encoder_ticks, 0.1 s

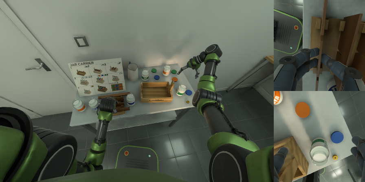R joints 18 53 54 41 -107 95, 727 -354 179, 1 -1 -100, -17 -99 1, 125, tips 0 -71 145, 12 70 146, -12 70 146. L joints -6 -16 133 -14 -79 -161, 407 212 62, 0 0 -100, 96 26 0, 0, tips 0 9 145, 12 -7 147, -12 -7 147. Torso joints 634. Base. Head 6 55. Camera 106 6 788, 56 6 -82, 10 -99 0
2247,2653,2659,2517,826,3125,125,0,-71,145,12,70,146,-12,70,146,1980,1869,3557,1892,1149,220,0,0,9,145,12,-7,147,-12,-7,147,634,0,0,2048,2114,2678

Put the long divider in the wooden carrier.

2247,2653,2659,2517,826,3125,125,0,-72,145,12,71,146,-12,70,146,1980,1881,3578,1893,1117,212,0,0,-1,141,12,1,143,-12,1,143,634,0,0,2048,2114,2678
